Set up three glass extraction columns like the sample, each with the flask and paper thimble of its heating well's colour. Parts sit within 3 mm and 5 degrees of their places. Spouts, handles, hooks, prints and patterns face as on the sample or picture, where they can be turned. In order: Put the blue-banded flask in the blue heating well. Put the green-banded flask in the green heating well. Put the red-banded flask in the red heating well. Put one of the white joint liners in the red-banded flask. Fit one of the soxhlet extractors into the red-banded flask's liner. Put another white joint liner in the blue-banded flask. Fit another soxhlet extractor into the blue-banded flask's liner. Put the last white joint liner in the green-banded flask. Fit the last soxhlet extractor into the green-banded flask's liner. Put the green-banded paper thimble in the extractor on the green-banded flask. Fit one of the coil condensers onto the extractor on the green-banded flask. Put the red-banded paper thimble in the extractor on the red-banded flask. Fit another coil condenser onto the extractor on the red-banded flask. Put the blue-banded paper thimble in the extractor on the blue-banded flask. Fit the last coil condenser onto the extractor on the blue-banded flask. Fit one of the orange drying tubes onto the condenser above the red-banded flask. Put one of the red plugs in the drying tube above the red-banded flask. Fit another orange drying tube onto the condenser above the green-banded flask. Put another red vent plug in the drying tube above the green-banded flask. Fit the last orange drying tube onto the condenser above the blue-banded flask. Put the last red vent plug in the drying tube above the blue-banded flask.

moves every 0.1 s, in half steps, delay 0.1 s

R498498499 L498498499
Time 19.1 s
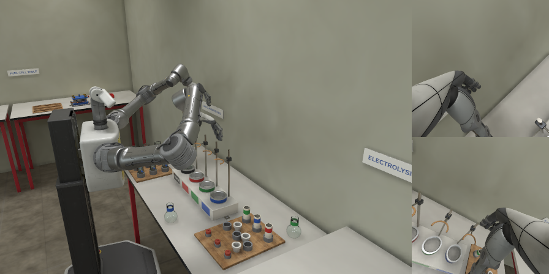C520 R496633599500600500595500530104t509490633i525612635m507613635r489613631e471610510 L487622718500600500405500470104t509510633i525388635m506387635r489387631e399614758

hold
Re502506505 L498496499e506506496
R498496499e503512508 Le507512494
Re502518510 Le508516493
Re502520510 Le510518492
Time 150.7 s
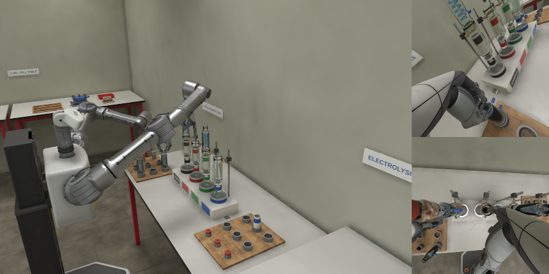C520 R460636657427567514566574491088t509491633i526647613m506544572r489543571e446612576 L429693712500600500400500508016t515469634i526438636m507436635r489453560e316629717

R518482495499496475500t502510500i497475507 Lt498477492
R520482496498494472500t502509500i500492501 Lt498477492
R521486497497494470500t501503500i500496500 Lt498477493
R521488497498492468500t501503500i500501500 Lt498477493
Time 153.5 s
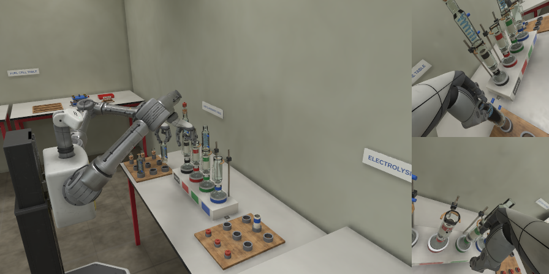C520 R471652631501600501600499499038t512513634i516587636m507547581r489543572e445586544 L430675709500600500400500508015t515469634i526438636m506436635r489453560e317623715

R508540400497510501500t500508499i501489499m500500497r500500498e515500432 L521434443t498473491
R525540401497510501500t500501500i500500499m500500499r500500499e517506433 L521434439t498473491
R538538407499510502500i500504500m500500501r500500501e520516432 L519434438t497474491
R548538410499512502500r500500501 L521434439500498500500t497474490
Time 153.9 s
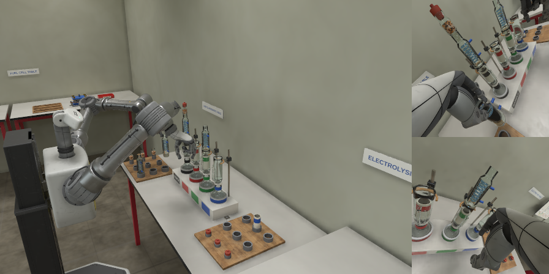C520 R472661609501600501600499492030t513518634i517581635m507547579r489543570e448586527 L435661698500600500400500507015t515468634i527438636m506436635r489453560e322618714

R554536415497510501500t500499500 L520434441t497474490
R563536419498510499500 L519434442t497474491
R568536424500510500500 L521432443t497474491i496515494
R570538427500508500500e514530451 L524432445t497474491e548464479
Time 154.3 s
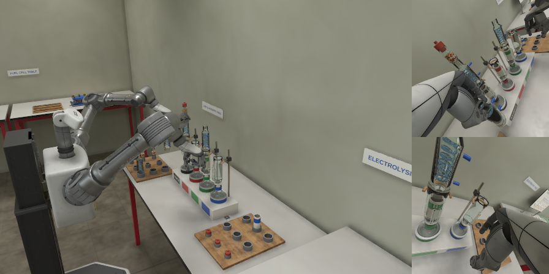C520 R486671589500600500599500483036t513515634i516587636m507547580r489543571e454594509 L440645683500600500400500506015t515468634i527438636m506436635r489453560e332611711

R574538434500506500500 L528432447t497474491
R577536437498506499500 L533432449t497474491
R581538442 L540436453t497474491
R583538447501504498500 L546440455t497474491
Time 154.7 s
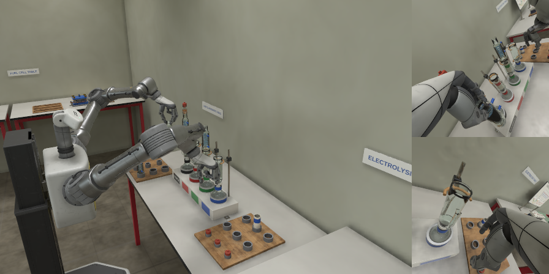C520 R501678576499600500598501479035t513515634i516587636m507547580r489543571e456599502 L446632674500600500400500506015t515468634i525437636m506436635r489453560e340605707

R586536450501504498500 L554446457t496474491
R588534456501504498500e519532498 L561452461t496474491m500511495
R591534459501504498500 L569460467t496474491
R592532462501504498500 L574468471t496474491e577482451
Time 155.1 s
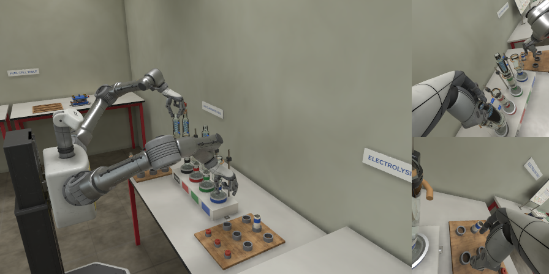C520 R520687566499600500597501476035t513515634i516587636m507547580r489543571e459606497 L458621664500600500400500506015t515468634i525437636m506436635r489453560e355599699

R591534464501506498500 L575476474501502498500t496474491e576488448
R590534466499506497500 L571482477t496474491e573496451
R584536469499506497500 L562494481501502498500t496474491e565504458
R573540477 L548504488t495474491e551508469
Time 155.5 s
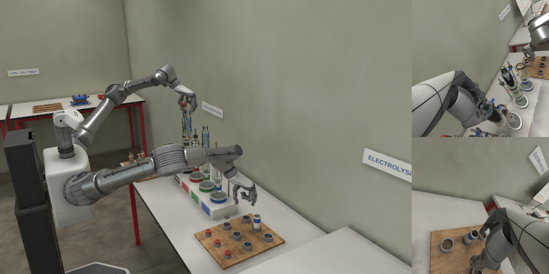C520 R543696556499600500596501472035t513515634i516587636m507547580r489543571e466617501 L476615658499600500400499507016t515469634i525437636m506436635r489453560e374596686

R549538486502504496500 L529512494t495474491e533510483
R522528495 L510514498t495474491
R504514502 L497510501t495474491
R496504503 Lt495474491
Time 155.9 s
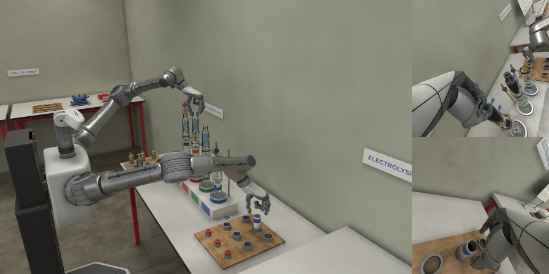C520 R553704553499600500595501470035t513515634i516587636m507547580r489543571e468623503 L483618656500600500400500508016t515469634i525437636m506436635r489453560e377597684

Lt495474491
Lt495474491
Lt495474491
Lt495474490
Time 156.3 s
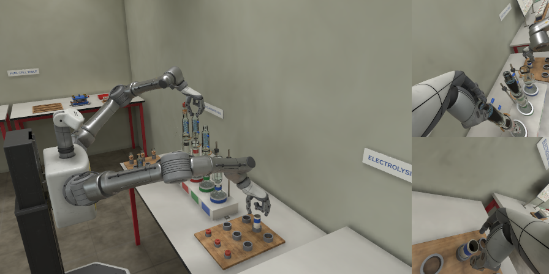C520 R553705553500600500595500470036t513515634i516587636m507547580r489543571e468623503 L483618656500600500400500508016t515469634i525437636m506436635r489453560e377598684

Lt494474490
R496496505 L494498504t494474491
R495494506 L493500505t494474491
L494498504t494474491
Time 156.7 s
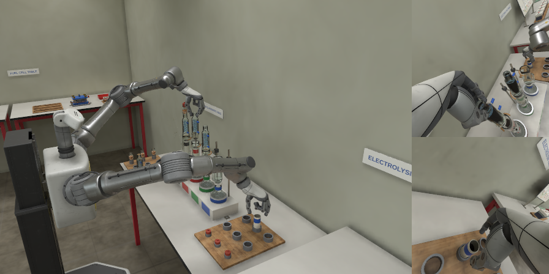C520 R552704554500600500595500470036t513515634i516587636m507547580r489543571e468623503 L482618657500600500400500508016t515469634i525437636m506436635r489453560e377598684

Lt494474491
Lt494474491
Lt494474491
R498504499498500499500t501503500i500497500 Lt494474491
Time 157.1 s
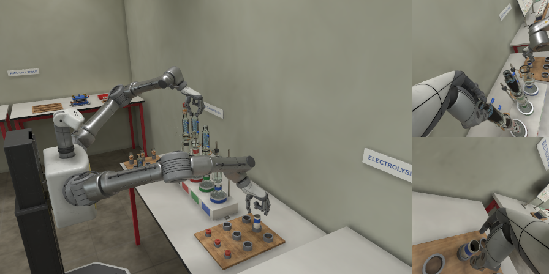C520 R552704554500600500595500470036t513515634i516587636m507547580r489543571e468623504 L482618657500600500400500508016t515469634i525437636m506436635r489453560e377598685

R500516500498500495500t501506500i500493500 Lt493474491
R500522500496500494500t502509500i500491500 Lt493474491
R497520501t502510500i500490500 Lt493474491
R496512500t502509500i500489500 Lt493474491
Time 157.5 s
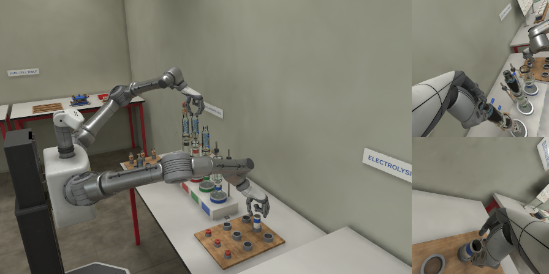C520 R553708554503600498595497470024t514522634i517579636m507547580r489543571e469624505 L482618657500600500400500508016t515469634i525437636m506436635r489453560e377598685

R496504500501500498500t501509500i500489500 Lt493474491
Rt502509500i500494500 L496498500t493474491
Rt500501499i500497499 Lt493474491
Rt500501499i501495498m500500497r500500498 Lt493474491
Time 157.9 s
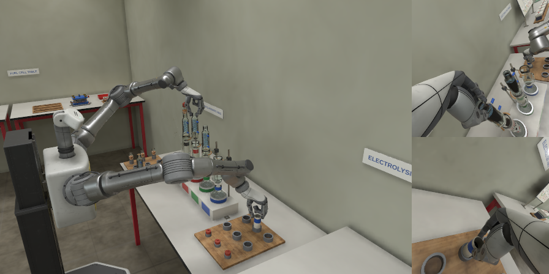C520 R552709554503600499595496470014t515529635i516572636m507547580r489543571e469624505 L482618657500600500400500508016t515469634i525437636m506436635r489453560e377598685

Rt500501499r500500497 Lt492474491
Rt500506499i500495499m500500496r500500497 Lt492474491
Rm500500497r500500497 L496498500498504499500t492474491m500510496
L496500500496510500500t492474491
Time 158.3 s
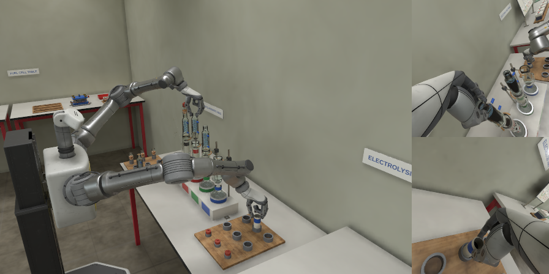C520 R553709554503600499595496470015t515527634i517570635m507547576r489543568e469625505 L482619657500600500400500508016t515469634i525437636m506436635r489453560e377598685

L496500500496514500500t492474491
L496500500494516499500t492474490
L496504500494512499500t492474490
L496510500498506499500t492474491
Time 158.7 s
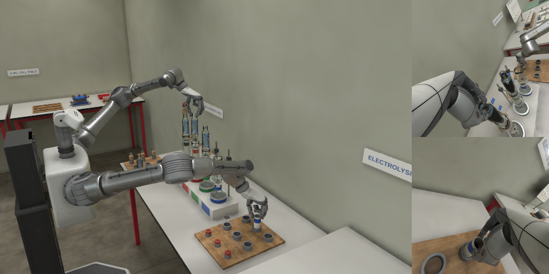C520 R553709554503600499595496470015t515528634i516570636m507547575r489543567e469625505 L482619657500600496402501519016t515469634i526437636m507436635r489453560e377601687

L496516498500502500500t492474491
Rt500505499m500500499r500501499 L498522499t492474491
L497526501t492474491
L496526503t492474491
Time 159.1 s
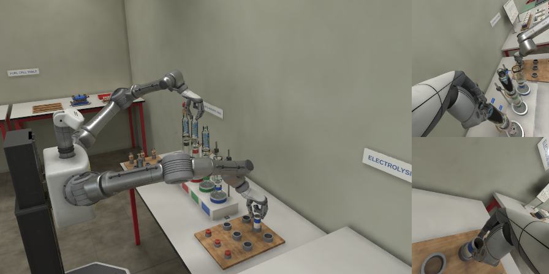C520 R552709554503600499595496470015t515528634i516570636m507547575r489544566e469624505 L482623656500600496402501520016t515468634i526437636m507436635r489453560e377602688

L496524503t492475491m500511495
L497522501t492474491e500506504
L497518501t492474491
Lt492474491
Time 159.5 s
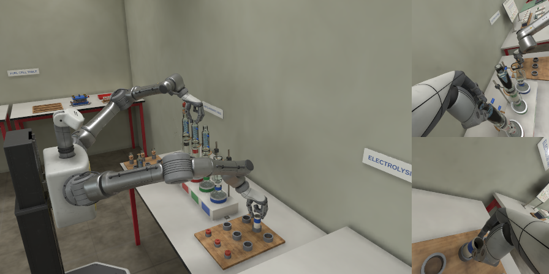C520 R553709554503600499595496470015t515528634i516570636m507547574r489544566e469624505 L482628657500600496402501520016t515469634i526437636m508436635r489453560e376604690

Lt492474491
Lt492474491
Lt492474490i498515494
Lt492474490
Lt492474491
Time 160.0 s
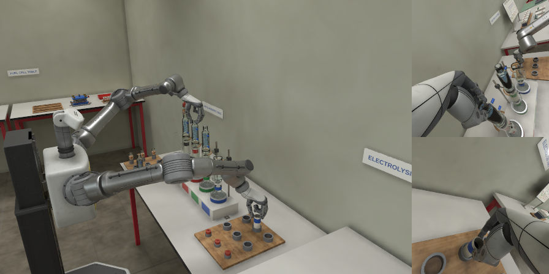C520 R552709554503600499595496470015t515528634i516570636m507547574r489544566e469625505 L482628657500600496402501520016t515469634i526438636m508436635r489453560e376604690

L496502500t492474491i496513495
L496498500t492474491
Rt500505499i501495499 L497496501t492474491
Rt500505499 L497498501500496500500t492474491
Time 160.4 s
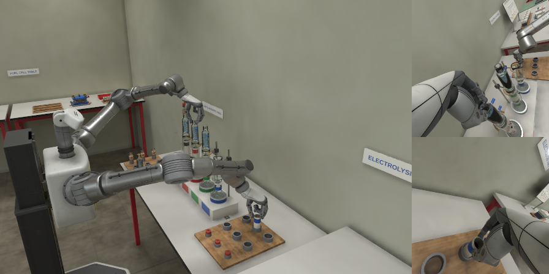C520 R552709554503600499595496470015t515528634i516570636m507547574r489544566e469625505 L482628657500600496402501520016t515469634i527438636m508436635r489453560e376604690

Rt500505499 Lt492474491
Rt499505499 L496502500500498500500t492474491
Rt499505499 L498504499t492474491
Rt499505499 Lt492474491
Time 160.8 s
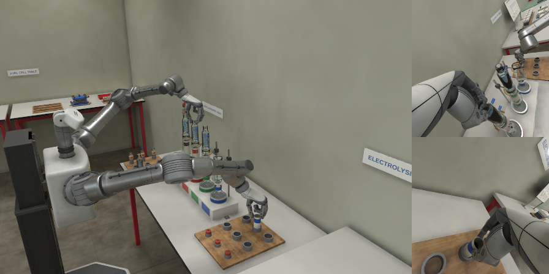C520 R552709554503600499595496470015t515528634i517570636m507547574r489544566e469624505 L482628657500600496402501518016t515469634i527438636m508436635r489453560e376604690

Rt499505499 L497504501t492474491
Rt499505499 Lt492474491
Rt499505499 Lt492474491
Rt499505499 L497502501t492474491
Rt499505499 L497498501t492474491
Rt499505499 L497498501500498500500t492474491
Rt499505499 L497498501500496500500t492474491
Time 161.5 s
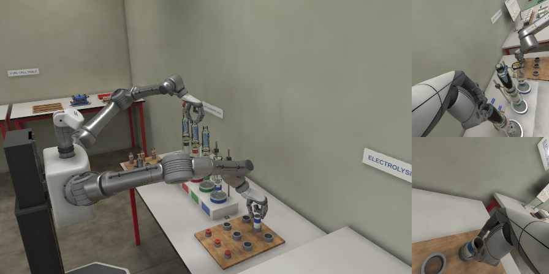C520 R553709554503600499595496470015t515528634i517570636m507547574r489544566e469625505 L482628657500600496401501517016t515469634i527438636m508436635r489453560e376604690

Rt499505499 L497498501500494500500t492474491
Rt499505499 L497502501t492474491
Rt499505499 L496504500t492474491
Rt499505499 Lt492474491
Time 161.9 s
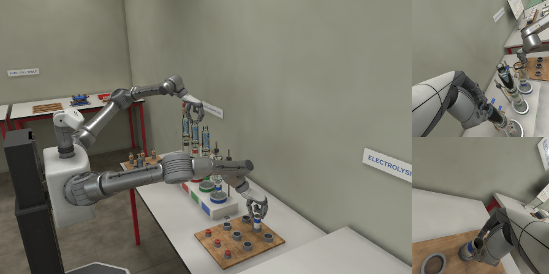C520 R552709554503600499595496470015t515528634i517570636m507547574r489544566e469624505 L482628657500600496401501515016t515469634i527438636m508436635r489453560e376603690

Rt499505499 Lt492474491
Rt499505499 Lt492474491
Rt499505499 Lt492474491
Rt499505499 L498502499t492474491
Rt499505499 L498496499t492474491
Rt499505499 L497494501t492474491
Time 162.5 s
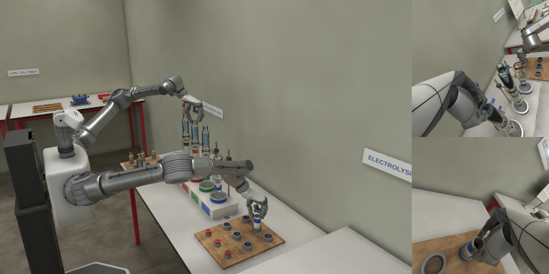C520 R552709554503600499595496470015t515528634i517570636m507547574r489544566e469625505 L482628657500600496401501515016t515469634i527438636m508436635r489453560e376603690

Rt499505499 L496492500t492474491
Rt499505499 L496490500t492474491
Rt499505499 L497492501500500496500t492474491
Rt499505499 L497494501501500494500t492474491
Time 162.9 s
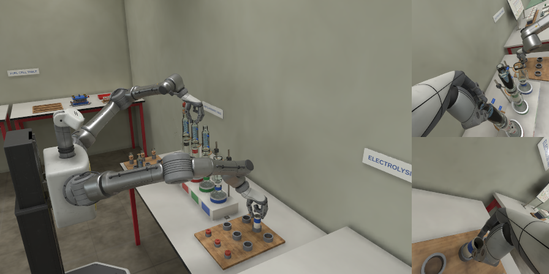C520 R553709554503600499595496470015t515528634i517570636m507547574r489544566e469624505 L482628657500600496401501515016t515469634i527438636m508436635r489453560e376603690

Rt499505499 L496496500502500496500t492474491
Rt499505499 L496498500t492474492
Rt499505499 L497502501t492474492
Rt499505499 L497504501t492474491
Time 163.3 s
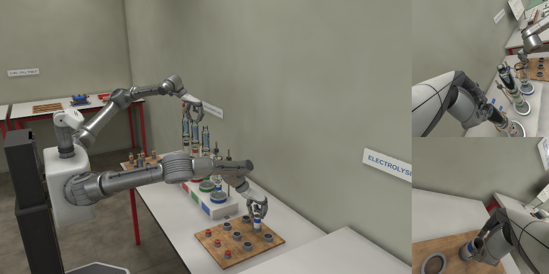C520 R553709554503600499595496470015t515528634i517570636m507547574r489544566e469624505 L482628657503600497401503515016t515469634i527438636m508436635r489453560e375603691

Rt499505499 L497504501t492474491m498511495
Rt499505499 L497506501t492474491
Rt499505499 Lt492474491
Rt499505499 Lt492475491m500512495
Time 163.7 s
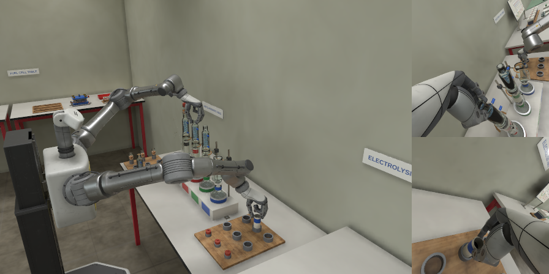C520 R552709554503600499595496470015t515528634i517570636m507547574r489544566e469624505 L482628657503600497401503515015t515469634i527438636m506436635r489453560e375604691

Rt499505499 Lt492475491
Rt499505499 Lt492475491
R497494501t499505499 Lt495486496i498508497m499506497
R497488501t499505499 L497502501t499499500i500501500m499501500
R498476499t499505499 Lt500501500i500499500m499500500
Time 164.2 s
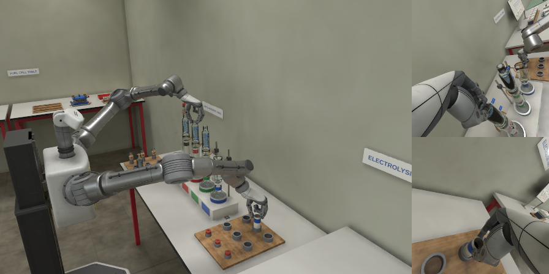C520 R552709554503600499595496470015t515528634i517570636m507547574r489544566e469624505 L482628657503600497401503515016t515469634i527438636m507436635r489453560e375604691

R498464499t499505499 L497500501m500499500
R497454501t499505499 L496494500i500499500m500499500
R496448505t499505499 L496482500t500500499i500499500m500498500
R489440510499502502500t499505499 L496468500t499504500i500495500m500495500
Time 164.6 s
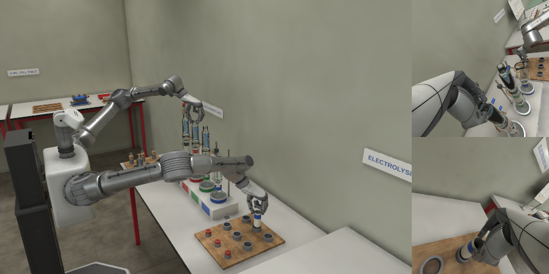C520 R553703554503600499595496470015t515528634i517570636m507547574r489544566e468622504 L482628657503600497401503515020t515471634i527436636m507434636r489453560e375604691

R481432517t499505499 L493454501t499507500i500488499m500491500r500502505
R472428526500504500500t499505499 L481450507500502500500t499509500i499486499m500489500r500503507e498480486
R466426533502504501500t499505499 L459458516502504501500t499509500i499487500m500489500r500503507
R462428537501504503500t499505499 L434472526502504501500t499508500i499491500m500491500r500501505
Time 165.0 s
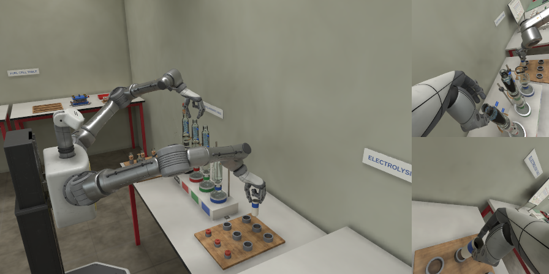C520 R549689557503600499595497468015t515528634i517570636m507547574r489544566e465615504 L481620657502600497401503515036t514477634i527425635m507425636r489455565e375600689

R460430541499504502500t499505499e489466528 L415496534502504501500t499504500r500500504
R462432542499504502500t499505499e487464531 L406518539500506500500t500501500
R463432540499504502500t499505499 L406534539499506502500t500498500
R464432538501504503500t499505499 L410548534501506503500
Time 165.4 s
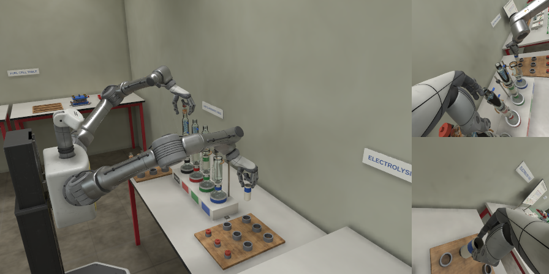C520 R541674566502600499594498465015t515528634i517570636m507547574r489544566e462607507 L464618664503600498402503519052t513484634i526416635m507416636r489456571e360601697

R464432538501504503500t499505499 L416558531503506504500
R466430535t499505499 L421564531
R466428533500504500500t499505499 L424570532501504503500e423530532
R466428533500504500500t499505499 L425572531501504503500
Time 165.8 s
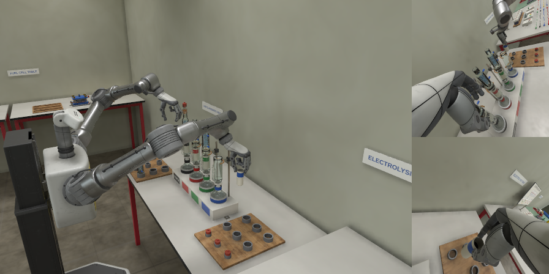C520 R534659574500600500593500463015t515528634i517570636m507547574r489544566e459600512 L446630671502600500403502522050t513482634i526416635m507416636r489456571e342607708

R466428533499504502500t499505499 L426570529501504503500
R466430533499504502500t499505499 L426570529499506502500
R463432535500504500500t499505499 L425570531
R459438543500504500500t499505499 L424566532499504502500
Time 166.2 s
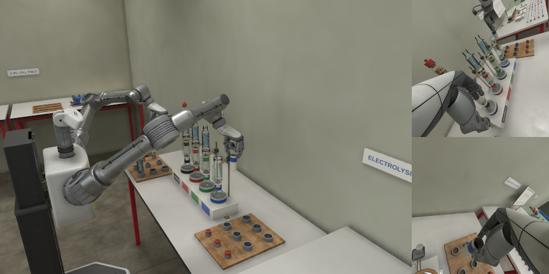C520 R527644581500600500592500460015t515528634i517570636m507547574r489544566e455594518 L430646678501600500403501526050t513482634i526416635m507416636r489456571e323614712

R457448548500504500500t499505499 L423562532499504502500
R454462553500504500500t499505499 L423562532499504502500
R455476556500504500500t499505499 L423562532501506503500
R460492550500504500500t499505499 L423564532502506501500
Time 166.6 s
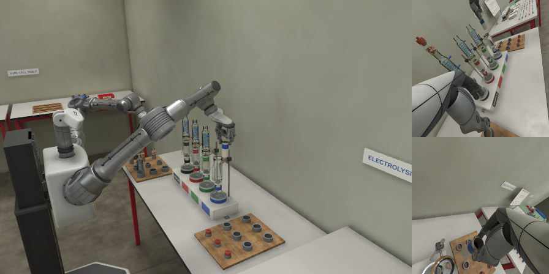C520 R516632594500600500590500457015t515528634i517570636m507547574r489544566e451589530 L411663686500600500404500529050t513482634i526416635m507416636r489456571e299622711

R471506537500504500500t499505499 L424566528500504500500
R481514522t499505499e495500524 L433566523499504502500
R489516508t499505499 L448564520
R498512499502500501500t499505499 L467556513500502500500
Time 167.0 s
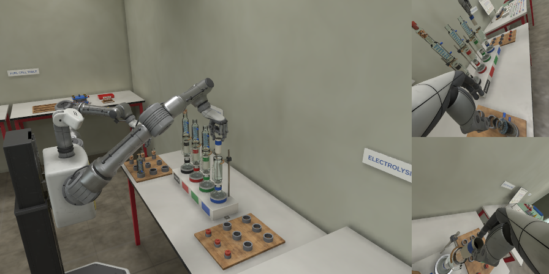C520 R511633601500600499589500454015t515528634i517570636m507547574r489544566e449588535 L397676692500600500405500532050t513482634i526416635m507416636r489456571e286624707

R502508496t499505499 L485540504
Rt499505499 L496524500502502501500
Rt499505499
Rt499505499
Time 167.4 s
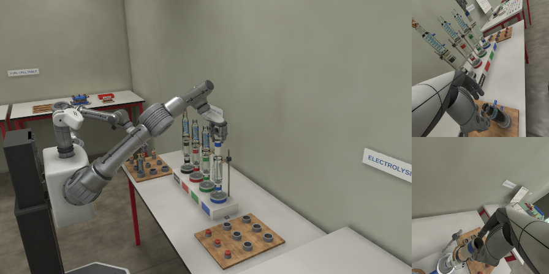C520 R511635602500600500589500454015t515528634i517570636m507547574r489544566e450589535 L393686694500600500406500534050t513482634i526416635m507416636r489456571e283625705

Rt499505499
Rt499505499
Rt499505499
Rt499505499
R501500494t499505499 L502498496
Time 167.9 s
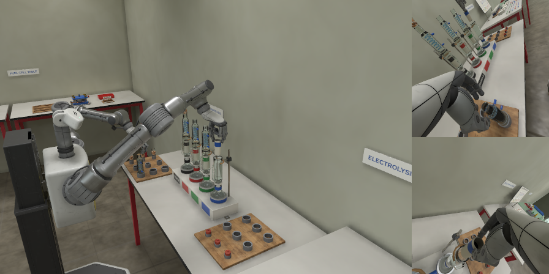C520 R511635602500600500589500455015t515528634i517570636m507547574r489544566e450589535 L393686694500600500406500534050t513482634i526416635m507416636r489456571e283625705

R502500492t499505499 L503498495
Rt499505499
Rt499505499
R497498496t499505499
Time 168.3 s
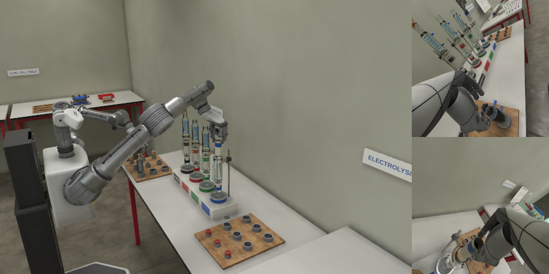C520 R511635601500600500589500455015t515528634i517570636m507547574r489544566e450589534 L393686694500600500406500534050t513482634i526416635m507416636r489456571e283625706

Rt499505499
R497502496499500497500t499505499 L499504497t500497500i500503500m500504500
R494508499497500492500t499505499 L499520497t501495500i500505500m500506500
R491518500497500492500t499505499 L499530497500498500500i500505500m500506500
R494530499t499505499 L499528497t501496500i500505500m500506500
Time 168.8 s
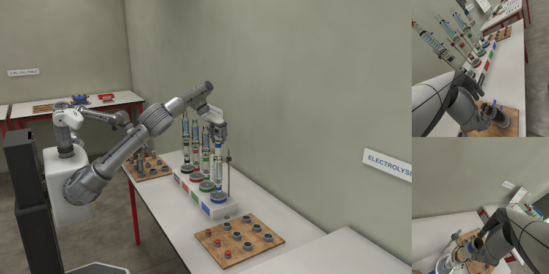C520 R511636601502600499589497455015t515528634i517570636m507547574r489544566e449588534 L393688694500600500406500534044t514480634i526419635m507420636r489456571e283625706

R499540497t499505499 L500518496t501496500i500505500m500506500
R500544496500500500500t499505499 L500506496i500505500m500506499
R500542496t499505499 L499500497t501496500i500505500m500506499
R499540497t500505499 Lt501496500i500505500m500505500
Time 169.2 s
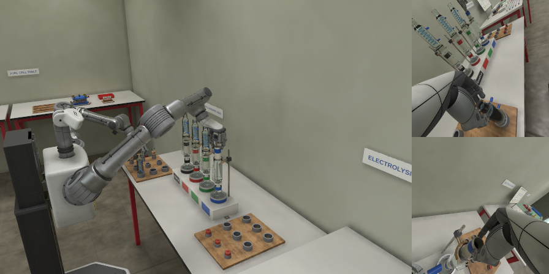C520 R510645601504600498589495454015t515528634i517570636m507547574r489544566e451590533 L393693694500600500406500533032t514475634i526425635m507427635r489456571e284625706

R496536498 Li500505500m500504500
R499526497 Lt501496500i500505500m500504500
R499514497 Lt501496500i500505500m500505500
Lt501496500i500505500m500505500
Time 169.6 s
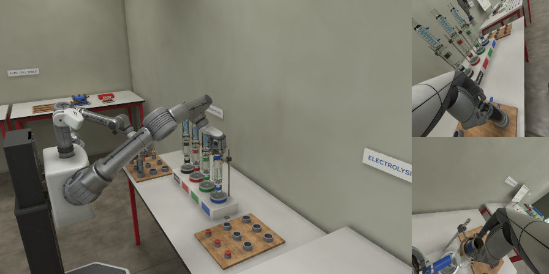C520 R510653601504600498589495454015t515528634i517570636m507547574r489544566e453592533 L393693694500600500406500533022t515471634i526432635m507433635r489456571e284625706

Lt500501500i500505500m500499500
R499498497 Lt500499500i500501500m500501499
Lt501489498i499504499m500506498r500500499
Rt500503499i500497499 Lt502482495i498506497m500509496r500500497
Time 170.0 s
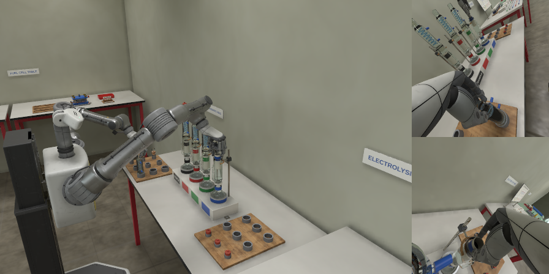C520 R510653601504600498589495455015t515528634i517570636m507547574r489544566e453593533 L393692694500600500406500533020t515471634i526436636m507434635r489456571e284625706

Rt500501500i500499500 Lt502481494i498508497m499509496
Rt500499500i500501500 Lt502481494i498509497m499510496r500500497
Ri500501500 Lt501482494r500500497
Rt500499500i500501500 Lt501482495r500500497
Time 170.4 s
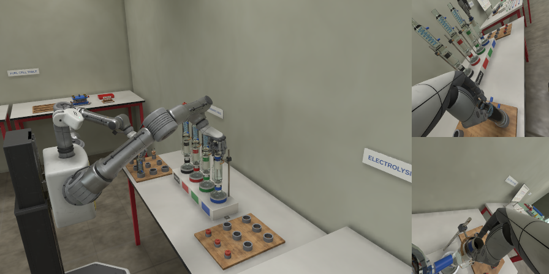C520 R510653601504600498589496455016t515527634i517571636m507547574r489544566e453593533 L393693694500600500406500533016t516468634i526435635m506436635r489456567e284625706

Rt500499500i500501500 Lt501482495r500500497
Rt499496500i500504500 Lt501482495r500499497
Rt499493500i500509500m500500502r500499503 Lt501482494r500499497
Rt499491500i500511500r500499504 Lt501481494m500509496r500499497
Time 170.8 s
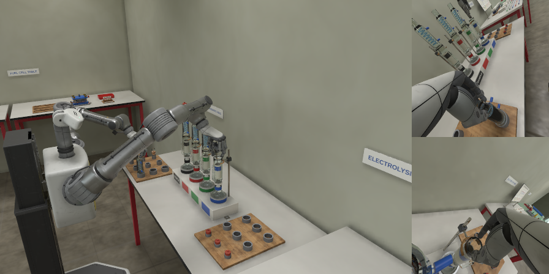C520 R510653601504600498589496455021t514524634i517574636m507547574r489544566e453593533 L393693694500600500406500533016t515468634i525436635m506436635r489455563e284625706

Rt499495500m500500502r500499504 Lt501481494
Rm500500504 Lt501482495r500499499
Rr500500502 Lt501482495r499498499
Lt501482494
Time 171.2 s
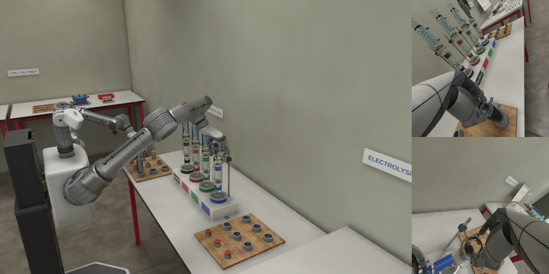C520 R510653601504600498589496454032t513518634i517584636m507547577r489543570e453593533 L393693694500600500406500533016t515468634i525436635m507436635r489455561e284625706

Rm500500501 Lt501481494
Lt501481494
Lt501482494
Lt501482494
Lt501482495
Lt500482495
Lt500482495
Lt500481494i499508497
R499496497 L499494497t500481494
R499486497e499486506 L499484497t500481494e504488502
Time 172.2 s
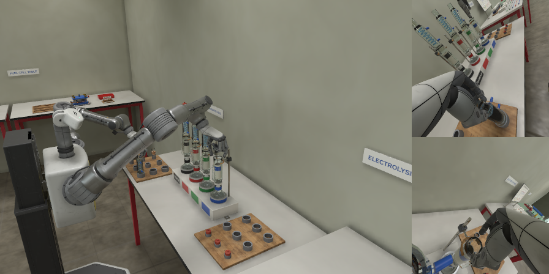C520 R510653601504600498589496455032t513517634i517584636m507547580r489543571e453593533 L393693694500600500406500533016t515468634i526436635m507436635r488453560e284625706

R497468496e499468506 L499468497t500482494e505470503
R497454496e500460504 L499452497t500482494e505460503
R498446495e500460504 L499444497t500480494i498509497m499510496e504460502
R500452496e500462504 L499450497t500479493m499511495e504460502
